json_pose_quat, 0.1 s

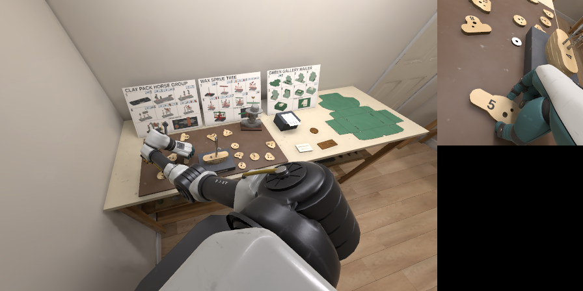R 520 -283 27, 13 -12 -98, -67 -74 0, 24, tips 15 18 124, 15 70 125, 7 44 71, -10 41 63, -21 40 57. Base. Head -45 50. Camera 47 -57 694, 45 -45 -77, -71 -71 0
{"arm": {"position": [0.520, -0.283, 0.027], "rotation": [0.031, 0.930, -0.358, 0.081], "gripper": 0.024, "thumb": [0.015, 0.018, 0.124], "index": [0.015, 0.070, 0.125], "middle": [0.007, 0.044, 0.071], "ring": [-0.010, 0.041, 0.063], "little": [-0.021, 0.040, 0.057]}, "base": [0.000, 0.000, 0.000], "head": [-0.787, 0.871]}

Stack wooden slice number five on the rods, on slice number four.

{"arm": {"position": [0.523, -0.286, 0.049], "rotation": [0.032, 0.934, -0.346, 0.080], "gripper": 0.009, "thumb": [0.016, 0.032, 0.122], "index": [0.017, 0.058, 0.123], "middle": [0.007, 0.044, 0.068], "ring": [-0.010, 0.041, 0.060], "little": [-0.020, 0.040, 0.056]}, "head": [-0.786, 0.872]}
